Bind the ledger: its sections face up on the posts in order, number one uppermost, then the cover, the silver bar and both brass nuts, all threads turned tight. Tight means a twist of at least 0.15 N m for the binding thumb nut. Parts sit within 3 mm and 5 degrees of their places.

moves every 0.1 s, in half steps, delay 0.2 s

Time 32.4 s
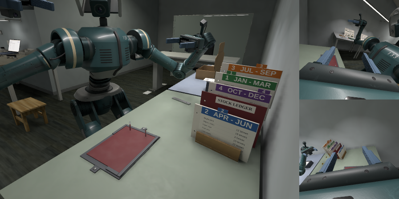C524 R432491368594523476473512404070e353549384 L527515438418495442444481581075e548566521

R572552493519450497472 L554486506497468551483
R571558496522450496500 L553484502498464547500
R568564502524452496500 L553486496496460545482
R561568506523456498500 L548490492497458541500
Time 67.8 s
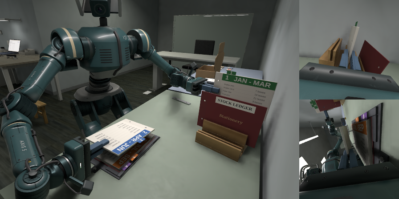C524 R464589361553513584492599490005e390563372 L573560413573500431431500427005e543572524

R501512502495500503500
R500508500
R500504500
R500502500500500500500
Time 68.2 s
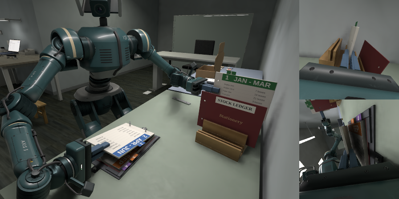C524 R464592362553517583490599486005e390563372 L573560413573500431431500427005e543572524

hold
L500500500
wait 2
R500500500500500500514 L495488503
R500500500498500499522 L492470508
R500500500498500501500 L483446518
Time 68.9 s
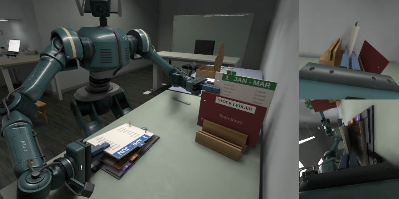C524 R464592362553517583490599486006e390563373 L573560413573500431431500427005e543572524

R500498500495500505517 L473432524
R500498500490500506500 L460428525496502499500
R498500499488500507509 L447432521491504502500
R498500499487500509500 L434436505484510506500
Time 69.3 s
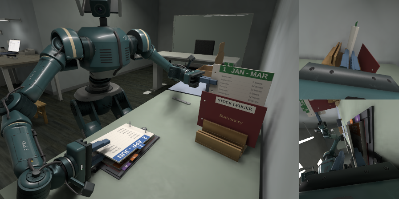C524 R464592362552520583489598484036e389562372 L569550417573501431431500427005e546569524

R499498498485500510500 L428440485478516511500
R497498495485500508500 L423456469475520514500
R494500492488500507500 L421476464475524514500
R492500485493500504500 L421508464479528515500
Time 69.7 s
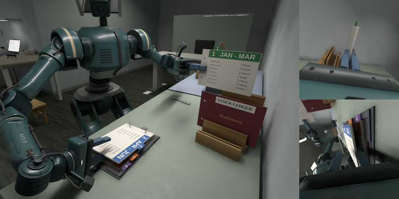C524 R464592361551531580483595474045e386560371 L556536418568497426427489433005e546569520

R489496480 L425536470485532519500
R485492477499500502500 L429558479490534520500
R485486479500498500488 L435568489495534519500
R493468488498498493500 L441570497497534520500
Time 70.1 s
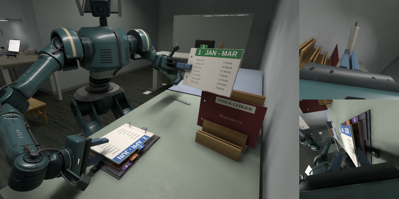C524 R462591358549538578479593469045e386557370 L537539410549494413417468455005e540577518

R502452499497496487500 L447566504499534520500
R520442518497490474500 L451560512501536519500
R538440537496484460500 L455554515503536519500
R552438553497482449500 L460550518503534521500
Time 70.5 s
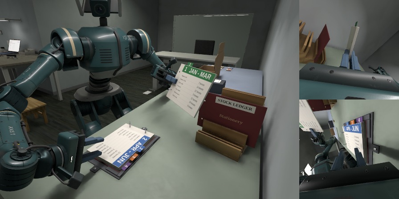C524 R460585356550536579484593467033e386555369 L525552409529497404414456475005e537579526

R559438559499482448500 L461544521503534521500
R562438562499482450500 L462538525503534521500
R561440560500484452500 L466530526504532522500
R546452545501488465500 L469522525504532522500
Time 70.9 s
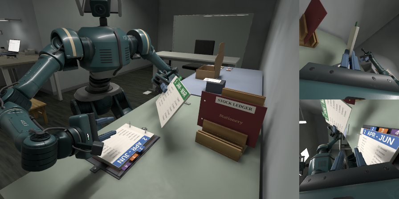C524 R473570368548519585526590466033e391560371 L515564414499503400419441499005e539573540

R530470529500492477500 L471514523501532521500
R513486512 L473502522498532522500
R503496503 L478492519498530524500
L484482512498526522500
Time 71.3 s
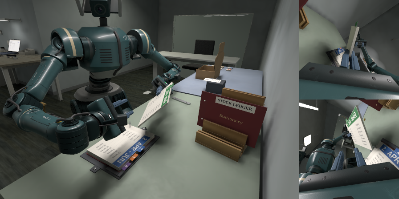C524 R481561376544508589548582468033e396563371 L509569419477503403430430514005e543567544

L488478505497520518500
L492480500496512514500
L496488499496506507500
L500492500497504503500
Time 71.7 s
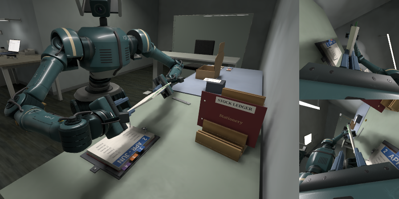C524 R482561377544508589549581469033e397563371 L505565422459496409447420527005e547560543

L500496500
hold
hold
R508500515500500500496
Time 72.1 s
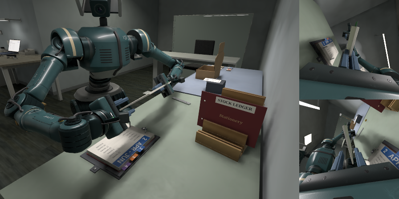C524 R482561376544508589549582469033e397563371 L505564421456494411451418530005e548560543

R515502529500500500493
R520504541
R523504546
R521502539
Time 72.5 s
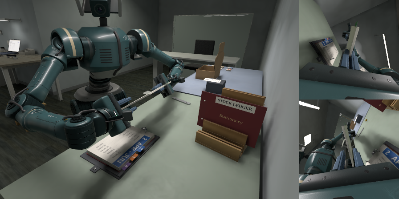C524 R484561381544508589549582469026e397564372 L505564421456494411450418530005e548560543

R514502526
R507502514
hold
hold
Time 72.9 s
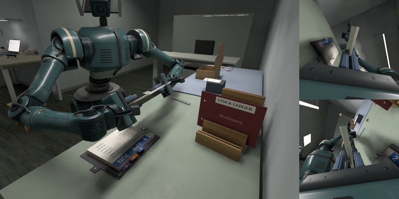C524 R488562388544508589549582469026e397566373 L505564421456494411450418530005e548560543

R501500498502500501474
hold
hold
hold
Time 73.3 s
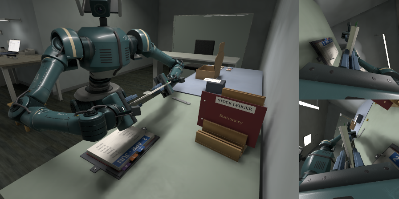C524 R488562388544507589549582469021e397566373 L505564421456494411450418530005e548560543

hold
hold
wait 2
L500500500500500500519
hold
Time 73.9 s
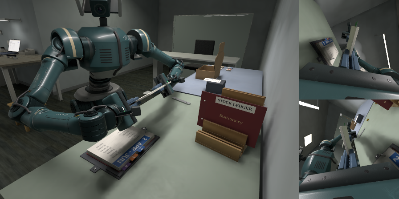C524 R488562388544507589549582470005e397566374 L505564421456494410450418530005e548560543

L500500500
hold
R495498495501498502500 L502500507499500502507
R486496482506498508500 L508502517
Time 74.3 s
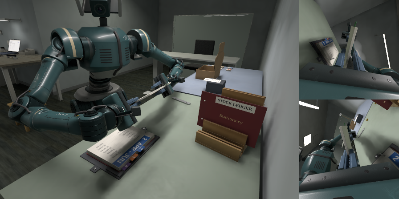C524 R488562388544508589548582469005e397566373 L505564421456494410450418530024e548560543

R473502462513500520500 L521506530501498498500
R458512441518502532500 L536512543502496494500
R446526430520506541500 L555524535506490487500
R441544428519512544500 L572538511510480480500
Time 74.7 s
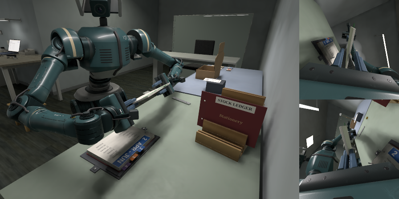C524 R483563382543507590539589475005e396563372 L508565426457494410450419529031e546557550

R437558433517514544500 L577546481512472472500
R437566442514516539500 L574544456514466464500
R450564455511514530500 L566534441512462462500
R466556472507510519500 L554524438512460462500
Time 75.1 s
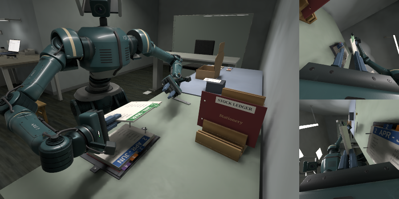C524 R472571368547509588510598484005e391561371 L521572428469505405436425517031e546554553

R485542488504506507500 L546518444512458464500e499544444
R495528497504502501500 L540512451510458463500
R500514500 L536508460508458463500
L534502466507458465500
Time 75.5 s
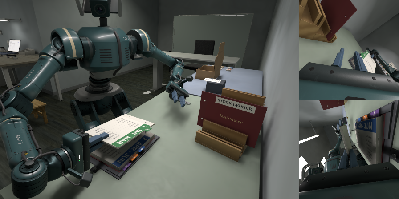C524 R464583361553512584493599490005e388561372 L534578415501519402416447489031e547561542

L530498473505456464500
L527494478504456464500
L521494483503458466500
L516490488501460465500
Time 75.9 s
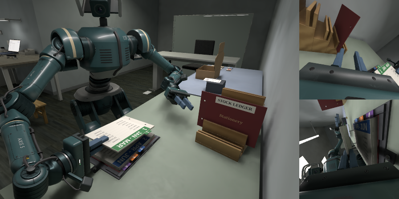C524 R464585361553511584493599491005e389562372 L542578407541517411414475456031e541575525

L510488494500464469500
L506488500500472477500
L504492501500482485500
L502496499499488489500
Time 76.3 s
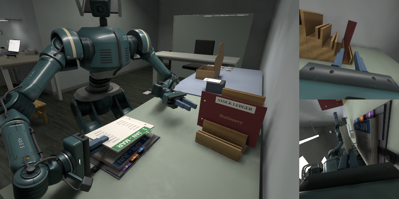C524 R464585361553511584493599491005e389562372 L545576405565506424425494435031e535581516

L501498498500494494500
L500500500
hold
hold
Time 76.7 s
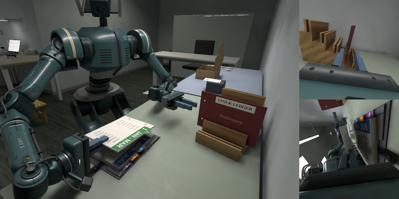C524 R464585361553511584493599491005e389562372 L545575404573500431431500427031e532583511

hold
R500500500 L511500489500500500497
R500502500 L525500478500500500495
R500504500 L534500468
R500506500 L538500465
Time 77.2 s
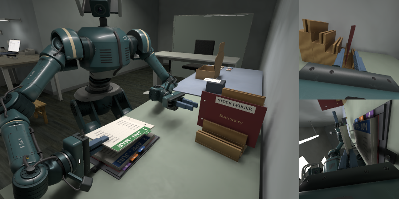C524 R464585361553511584493599491005e389562372 L547575403573500431431500427026e533583511

R500508500 L531500471
R500512500500500500500 L522500479500500500474
R499516502498500501500 L511500490
R499522502
